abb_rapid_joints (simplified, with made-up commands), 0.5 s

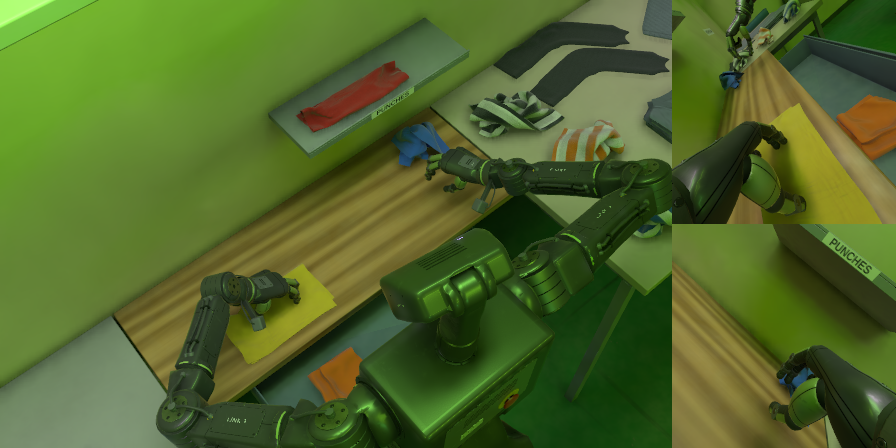R joints 44 91 -75 111 -12 -7 95, 465 -397 888, 40 11 -91, 88 23 42, 34, tips 15 22 124, 24 71 126, 7 72 125, -10 40 66, -21 39 60. L joints 61 37 -77 86 97 -57 -52, 471 84 815, 0 -1 -100, -1 100 -1, 79, tips 15 0 125, 24 -93 126, 6 -93 125, -10 -40 66, -21 -39 59. Torso joints 416. Base. Camera -325 439 2433, 46 -31 -83, -62 -79 -5
T_ROB_R: MoveAbsJ [43.9,90.7,-74.6,110.6,-12.3,-6.9,94.8], v10, fine, tool0;
T_ROB_R: g_MoveTo 33.9;
T_ROB_R: Set_thumb [15.2,22.5,124.5];
T_ROB_R: Set_index [24.0,71.1,125.6];
T_ROB_R: Set_middle [6.6,71.7,125.5];
T_ROB_R: Set_ring [-9.7,39.9,66.3];
T_ROB_R: Set_little [-21.5,39.1,59.6];
T_ROB_L: MoveAbsJ [61.2,36.7,-77.0,85.7,96.6,-57.5,-52.0], v10, fine, tool0;
T_ROB_L: g_MoveTo 78.6;
T_ROB_L: Set_thumb [14.9,0.4,124.5];
T_ROB_L: Set_index [23.9,-93.2,125.5];
T_ROB_L: Set_middle [6.5,-93.3,125.1];
T_ROB_L: Set_ring [-9.9,-40.0,66.2];
T_ROB_L: Set_little [-21.4,-39.3,59.2];
Set_torso [416.4];
Set_base [0.0,0.0,0.0];

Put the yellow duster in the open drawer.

T_ROB_R: MoveAbsJ [43.9,90.6,-74.5,110.5,-12.0,-6.9,94.5], v10, fine, tool0;
T_ROB_R: g_MoveTo 34.0;
T_ROB_R: Set_thumb [15.3,22.3,124.5];
T_ROB_R: Set_middle [6.6,71.7,125.4];
T_ROB_R: Set_ring [-9.8,40.7,66.0];
T_ROB_R: Set_little [-21.3,39.1,59.7];
T_ROB_L: MoveAbsJ [61.0,36.6,-77.0,85.2,96.6,-57.3,-52.4], v10, fine, tool0;
T_ROB_L: g_MoveTo 55.7;
T_ROB_L: Set_thumb [15.1,-11.3,124.4];
T_ROB_L: Set_index [23.9,-82.1,125.5];
T_ROB_L: Set_middle [6.6,-81.1,125.9];
T_ROB_L: Set_ring [-9.9,-40.8,65.9];
T_ROB_L: Set_little [-20.9,-39.6,58.4];
